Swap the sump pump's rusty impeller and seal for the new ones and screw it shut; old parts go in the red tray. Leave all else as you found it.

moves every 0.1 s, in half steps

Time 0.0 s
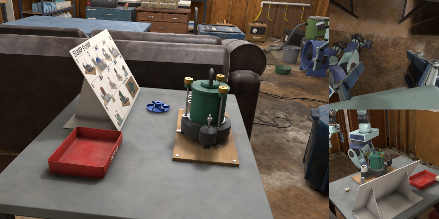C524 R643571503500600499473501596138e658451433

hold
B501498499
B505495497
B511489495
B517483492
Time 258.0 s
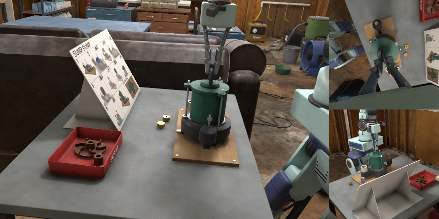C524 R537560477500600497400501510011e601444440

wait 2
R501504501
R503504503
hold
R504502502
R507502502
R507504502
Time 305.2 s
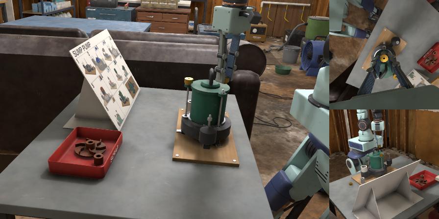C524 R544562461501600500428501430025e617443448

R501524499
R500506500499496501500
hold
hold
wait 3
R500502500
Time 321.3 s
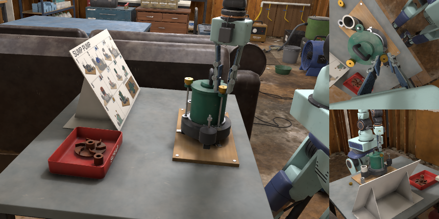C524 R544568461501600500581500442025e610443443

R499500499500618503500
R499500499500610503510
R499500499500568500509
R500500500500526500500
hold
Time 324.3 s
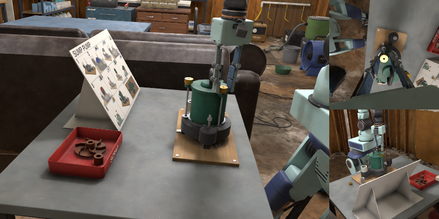C524 R544568461500600501409500458034e611443443

R500500500500416500500
R500500500500468500500
hold
hold
hold
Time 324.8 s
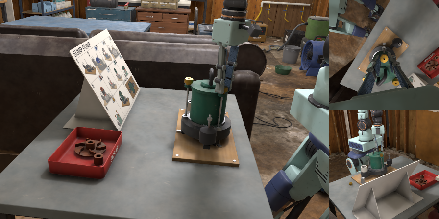C524 R544568461500600500431500428025e611443444

hold
hold
R500500500500550500500
R500500500500598500500
R500500500500618500500
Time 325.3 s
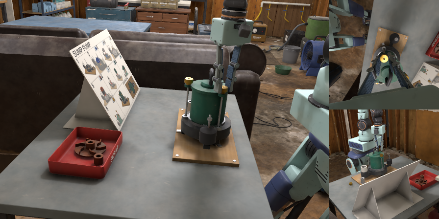C524 R544568461500600500406500467025e611443444

R500500500499618501500
R500500500499618501500
R500500500499618501500
R500500500499620501500
R500500500499618501500
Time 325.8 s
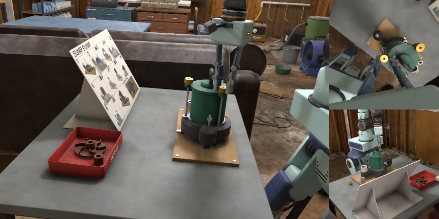C524 R544568461500600500429500570025e611443444

R500500500500618500500
R500500500500616500500
R500500500499616501500
R500500500499618501500
R500500500499620501500
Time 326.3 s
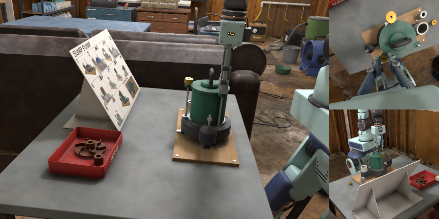C524 R544568461500600501530499595025e611443443

R500500500499618501500
R500500500499618501500
R500500500499618501500
R500502500499620501500
R500502500499618501500
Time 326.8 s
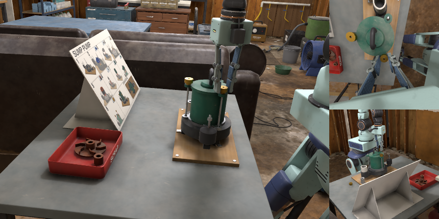C524 R544568461501600501599499516025e610443443

R500502500500618503500
R500502500500620503500
R500502500500620503500
R500502500500618503500
R500502500500616503500
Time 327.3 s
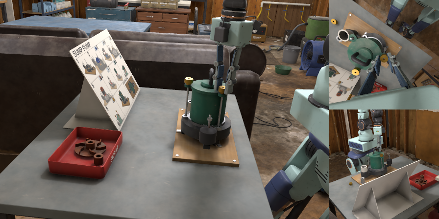C524 R544568461500600500558500418025e610443443

R500502500499612501510
R500502500500568500509
R500500500500526500500
R500500500
R500500500500492500500
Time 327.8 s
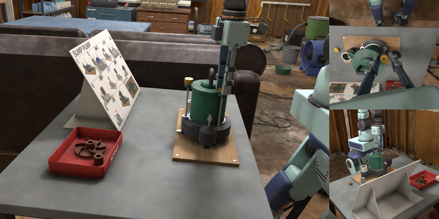C524 R544568461500600500520500402034e610443443

R500500500500450500500
R500500500501406501500
R500500500501386501500
R500500500501382499500
R500500500501380499500
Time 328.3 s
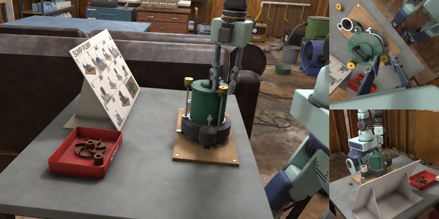C524 R544568461500600500589500455034e610443443

R500500500500380500500
R500500500500380500500
R500500500501380499500
R500500500501380499500
R500500500500384500500
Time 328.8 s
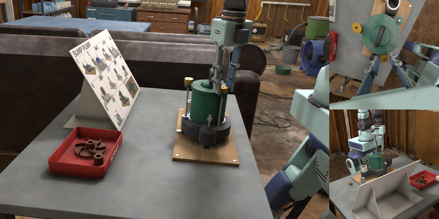C524 R544568461500600500579500561034e610443443

R500500500500382500500
R500500500501382499500
R500500500501382499500
R500500500500382500500
R500500500500382500500
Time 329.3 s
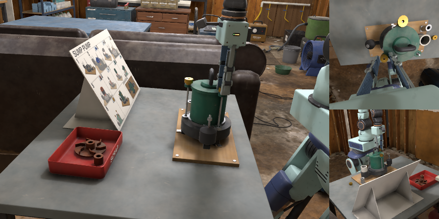C524 R544568461500600500482500598034e610443443

R500500500500384500500
R499500499501380499500
R500500500503384500500
R500500500501380501500
R500500500500380500500
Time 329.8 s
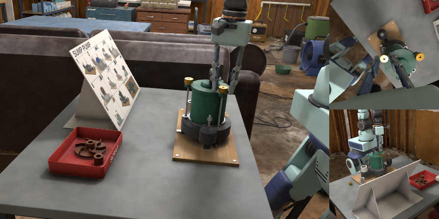C524 R544568461500600500404500527034e611443443

R500500500501380499500
R500500500501384499500
R500500500500380500500
R499500501500390500480
R500500500500430500500
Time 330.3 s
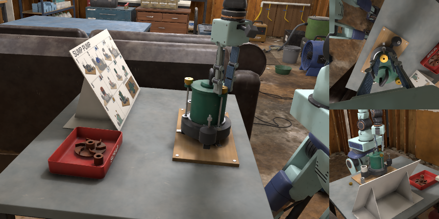C524 R544568461500600500428500431031e610443443

R500500500500474500500
R500500500
hold
hold
R500500500500510500500
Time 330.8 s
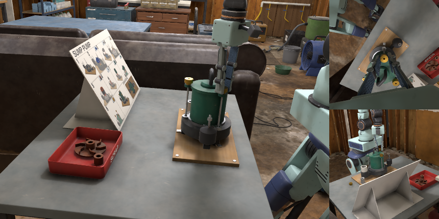C524 R544568461500600500431500428025e610443443

R500500500500548500500
R500500500500588500500
R500500500500606500500
R500500500500610500500
R500500500499612501500
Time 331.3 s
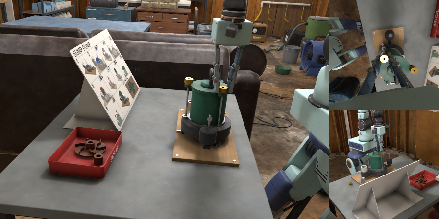C524 R544568461500600500400500504025e610443443

R500500500499612501500
R500500500499612501500
R500500500500610500500
R500500500500610500500
R500500500499610501500
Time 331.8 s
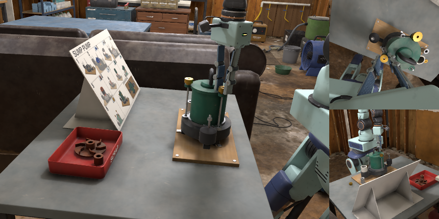C524 R544568461500600500452500588025e610443443

R500500500499612501500
R500500500499612501500
R500500500499610501500
R500500500499612501500
R500500500499610501500
